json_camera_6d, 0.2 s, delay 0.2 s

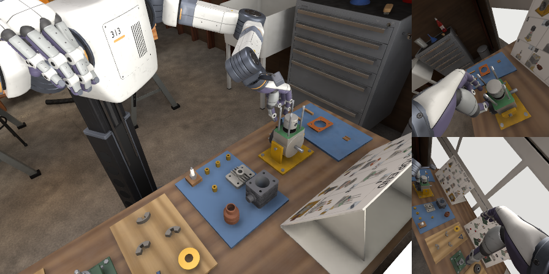R -220 -96 402, 11 74 66, 91 20 -37, 96, tips 15 -12 123, 21 106 124, 4 106 125, -13 107 122, -28 104 102. L 229 -70 818, 21 81 54, -81 46 -37, 17, tips 15 -24 124, 16 -69 125, 6 -44 74, -10 -40 66, -22 -39 59. Base. Camera 668, -10 -74 -67
{"right": {"position": [-0.220, -0.096, 0.402], "rotation": [0.408, -0.642, 0.649, 0.907, 0.203, -0.370], "gripper": 0.096, "thumb": [0.015, -0.012, 0.123], "index": [0.021, 0.106, 0.124], "middle": [0.004, 0.106, 0.125], "ring": [-0.013, 0.107, 0.122], "little": [-0.028, 0.104, 0.102]}, "left": {"position": [0.229, -0.070, 0.818], "rotation": [0.553, 0.355, -0.754, -0.806, 0.459, -0.374], "gripper": 0.017, "thumb": [0.015, -0.024, 0.124], "index": [0.016, -0.069, 0.125], "middle": [0.006, -0.044, 0.074], "ring": [-0.010, -0.040, 0.066], "little": [-0.022, -0.039, 0.059]}, "base": [0.000, 0.000, 0.000]}

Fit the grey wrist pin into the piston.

{"right": {"position": [-0.220, -0.096, 0.402], "rotation": [0.408, -0.642, 0.649, 0.907, 0.203, -0.370], "gripper": 0.096, "thumb": [0.015, -0.012, 0.123], "index": [0.021, 0.106, 0.124], "middle": [0.004, 0.106, 0.125], "ring": [-0.013, 0.107, 0.122], "little": [-0.028, 0.104, 0.102]}, "left": {"position": [0.230, -0.067, 0.822], "rotation": [0.533, 0.282, -0.798, -0.807, 0.453, -0.379], "gripper": 0.017, "thumb": [0.015, -0.025, 0.124], "index": [0.015, -0.070, 0.125], "middle": [0.006, -0.044, 0.074], "ring": [-0.010, -0.040, 0.066], "little": [-0.021, -0.039, 0.059]}, "base": [0.000, 0.000, 0.000]}
